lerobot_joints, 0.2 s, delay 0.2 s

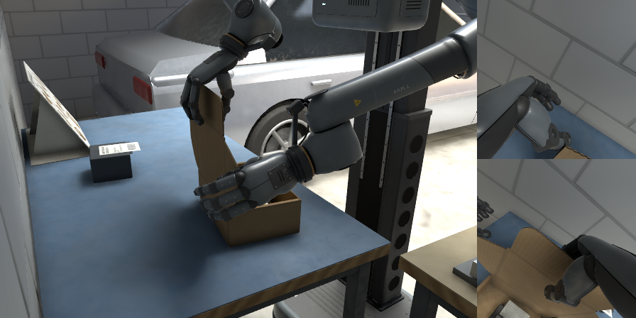R joints 90 25 -102 95 50 -72 115, 579 79 1059, 0 0 -100, 98 -20 0, 32, tips 17 23 123, 26 71 125, 6 71 124, -15 71 121. L joints 31 61 -54 85 145 10 1, 670 258 989, 49 -76 -43, -84 -54 0, 52, tips 17 -12 123, 27 -81 125, 6 -81 124, -16 -81 121. Torso joints 829. Base. Camera 976 830 1306, -49 -79 -38, -85 53 -1
{"right_j1.pos": 89.5, "right_j2.pos": 25.1, "right_j3.pos": -102.0, "right_j4.pos": 95.4, "right_j5.pos": 50.3, "right_j6.pos": -72.0, "right_j7.pos": 115.2, "right_grip.pos": 33, "right_thumb_x.pos": 16.8, "right_thumb_y.pos": 22.7, "right_thumb_z.pos": 123.5, "right_index_x.pos": 25.7, "right_index_y.pos": 70.6, "right_index_z.pos": 124.7, "right_middle_x.pos": 5.6, "right_middle_y.pos": 71.2, "right_middle_z.pos": 124.1, "right_ring_x.pos": -14.7, "right_ring_y.pos": 71.3, "right_ring_z.pos": 121.4, "left_j1.pos": 30.5, "left_j2.pos": 61.4, "left_j3.pos": -54.0, "left_j4.pos": 85.5, "left_j5.pos": 144.6, "left_j6.pos": 9.7, "left_j7.pos": 0.6, "left_grip.pos": 54, "left_thumb_x.pos": 16.6, "left_thumb_y.pos": -12.4, "left_thumb_z.pos": 123.3, "left_index_x.pos": 26.7, "left_index_y.pos": -81.1, "left_index_z.pos": 124.6, "left_middle_x.pos": 5.6, "left_middle_y.pos": -80.7, "left_middle_z.pos": 124.3, "left_ring_x.pos": -15.6, "left_ring_y.pos": -80.9, "left_ring_z.pos": 120.9, "t1.pos": 828.5, "forward.pos": 0.0, "left.pos": 0.0, "turn_left.pos": 0.0}

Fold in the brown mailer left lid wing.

{"right_j1.pos": 89.6, "right_j2.pos": 25.1, "right_j3.pos": -102.0, "right_j4.pos": 95.5, "right_j5.pos": 50.3, "right_j6.pos": -72.1, "right_j7.pos": 115.1, "right_grip.pos": 25, "right_thumb_x.pos": 16.8, "right_thumb_y.pos": 27.7, "right_thumb_z.pos": 123.5, "right_index_x.pos": 25.7, "right_index_y.pos": 65.7, "right_index_z.pos": 124.7, "right_middle_x.pos": 5.6, "right_middle_y.pos": 67.2, "right_middle_z.pos": 124.1, "right_ring_x.pos": -13.7, "right_ring_y.pos": 65.3, "right_ring_z.pos": 121.4, "left_j1.pos": 30.7, "left_j2.pos": 61.5, "left_j3.pos": -54.2, "left_j4.pos": 85.8, "left_j5.pos": 144.9, "left_j6.pos": 10.0, "left_j7.pos": 0.5, "left_grip.pos": 55, "left_thumb_x.pos": 16.8, "left_thumb_y.pos": -12.9, "left_thumb_z.pos": 123.3, "left_index_x.pos": 26.3, "left_index_y.pos": -81.3, "left_index_z.pos": 124.6, "left_middle_x.pos": 5.6, "left_middle_y.pos": -80.7, "left_middle_z.pos": 124.3, "left_ring_x.pos": -15.4, "left_ring_y.pos": -80.8, "left_ring_z.pos": 120.9, "t1.pos": 828.5, "forward.pos": 0.0, "left.pos": 0.0, "turn_left.pos": 0.0}
